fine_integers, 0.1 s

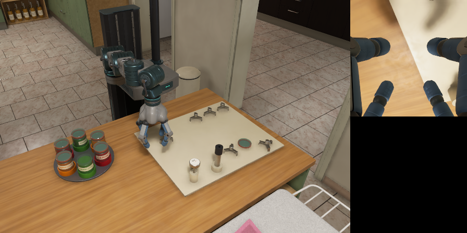R 612 -249 112, 6 -3 -100, 92 38 4, 72, tips 0 -46 157, 46 0 157, 0 45 157, -46 0 157. Base. Camera 1382 -676 847, -67 46 -58, 56 83 0
61193,-24852,11246,17106,25504,89,7192,0,-4563,15690,4560,0,15711,0,4529,15729,-4567,0,15705,0,0,0

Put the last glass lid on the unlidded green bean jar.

63322,-19425,10836,17145,25555,181,7257,0,-4570,15687,4576,0,15708,0,4598,15726,-4584,0,15702,10,-4,-1
